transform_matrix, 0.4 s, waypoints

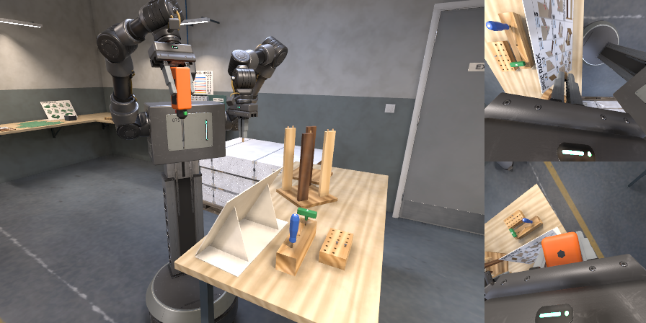R 613 -140 603, 42 12 -90, 27 -96 0, 42. L 418 136 423, 0 -1 -100, -95 -31 0, 6. Base. Camera 1342 -310 636, -86 41 -30, 43 90 1
right matrix: 0.866 0.271 0.420 0.613 0.245 -0.963 0.116 -0.140 0.436 0.002 -0.900 0.603; gripper: 0.042
left matrix: 0.307 -0.952 0.001 0.418 -0.952 -0.307 -0.006 0.136 0.006 0.001 -1.000 0.423; gripper: 0.006
base: 0.000 0.000 0.000

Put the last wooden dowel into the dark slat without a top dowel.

right matrix: 0.866 0.271 0.420 0.613 0.244 -0.963 0.118 -0.141 0.436 0.001 -0.900 0.603; gripper: 0.032
left matrix: 0.307 -0.952 0.001 0.418 -0.952 -0.307 -0.004 0.134 0.005 0.000 -1.000 0.423; gripper: 0.000
base: -0.078 -0.004 0.095
